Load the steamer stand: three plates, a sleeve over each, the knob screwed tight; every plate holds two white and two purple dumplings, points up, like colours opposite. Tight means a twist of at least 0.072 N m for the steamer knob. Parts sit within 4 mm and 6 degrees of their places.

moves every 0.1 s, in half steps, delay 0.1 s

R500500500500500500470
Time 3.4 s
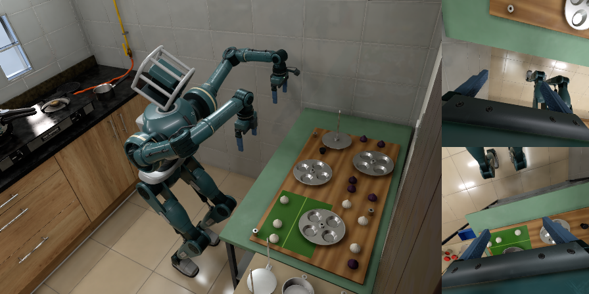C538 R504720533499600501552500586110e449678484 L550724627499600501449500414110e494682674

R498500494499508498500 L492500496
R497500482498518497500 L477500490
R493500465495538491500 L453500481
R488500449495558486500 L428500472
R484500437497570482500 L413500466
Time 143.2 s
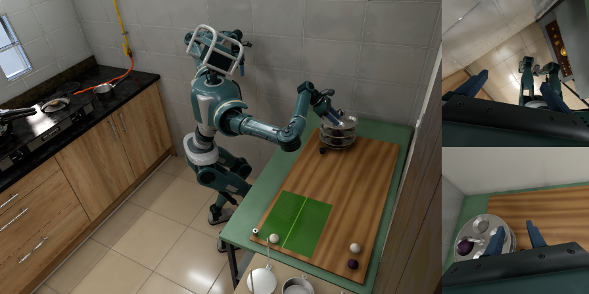C538 R611734568565571475464500407046e543712516 L500724714499600500529500404110e434680748

R484524397500512500500
R485522395500512500500
R487520394500512500500
R485520395500512500500
R485520395500512500500
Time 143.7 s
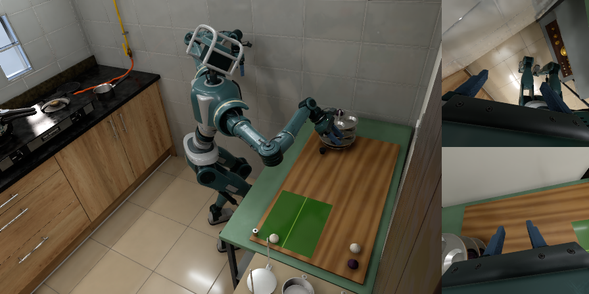C538 R607739542563571468455501411046e526714504 L500724714499600500529500404110e434680748

R485518395500512500500
R485518395498512501500
R484518397498512501500
R485520395500512500500
R485520395500512500500e450506491 Le500500500
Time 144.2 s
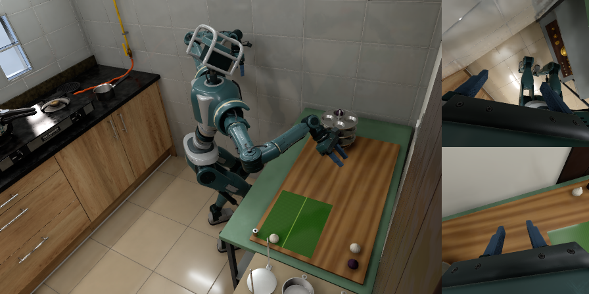C538 R602745510558571461444500417046e504714497 L500724714499600500529500404110e434680747

R485520395500512500500
R486518397500512500500
R484520397500512500500
R484520397500512500500
R485522395500512500500
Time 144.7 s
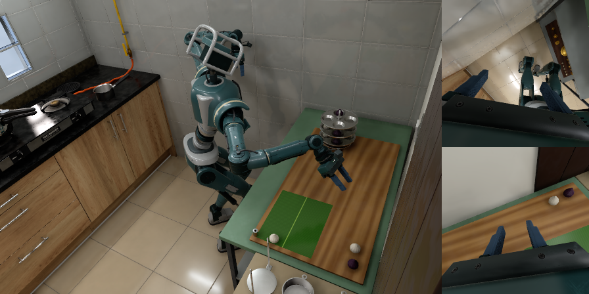C538 R598751481553572455435500424046e494715496 L500724714499600500529500404110e434680747

R486522397499512498500e493504498
R486520397499512498500e497506500
R486522397500512500500e504504499
R486524397500510500500
R489524397500510500500
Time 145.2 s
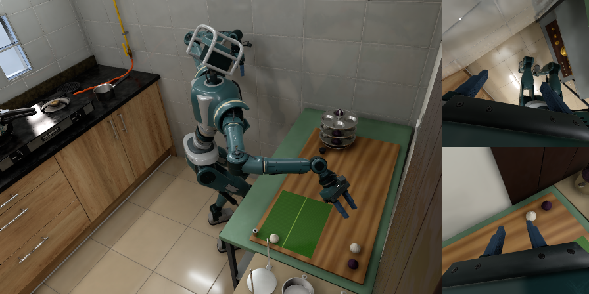C538 R595757454548571449427501431046e494715496 L500724714499600500529500404110e434680748

R488528399498510501500
R489530400497510500500
R490534405500510500500
R491536413500510500500
R494532439
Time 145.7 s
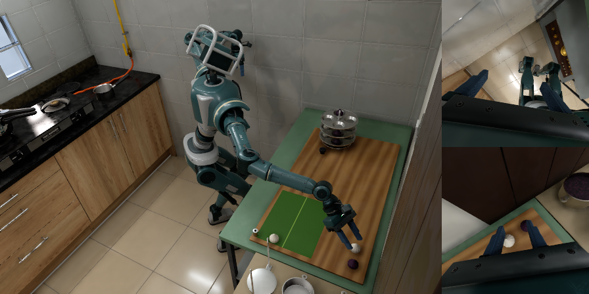C538 R591765426543572445421501439046e503716497 L500724714499600500529500404110e434680748

R497526467500504500500
R500516487500502500500
hold
hold
hold
R500510500
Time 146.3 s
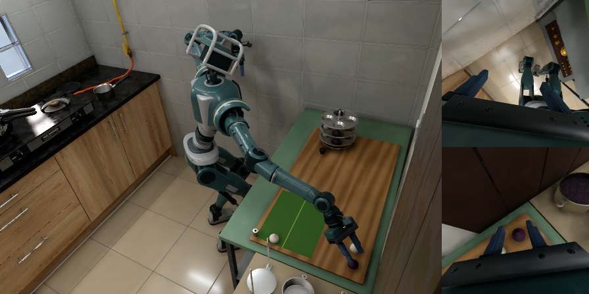C538 R591770420542571444419501441046e511717498 L500724714499600500529500404110e434680748

R500524500
R502540499
R500546500500500500497
R501538502
R500524500500500500497
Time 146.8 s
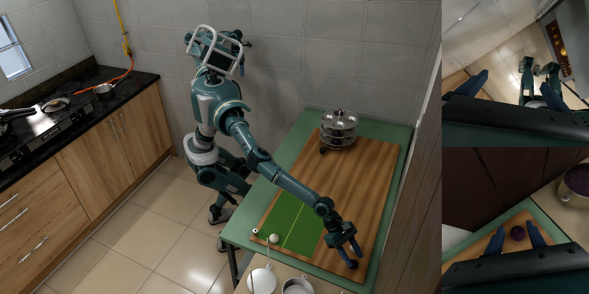C538 R591778420542571444419501441043e514718499 L500724714499600500529501404110e434680747

R500512500
R500504500500500500497
R500500500
R500500500500500500497
hold
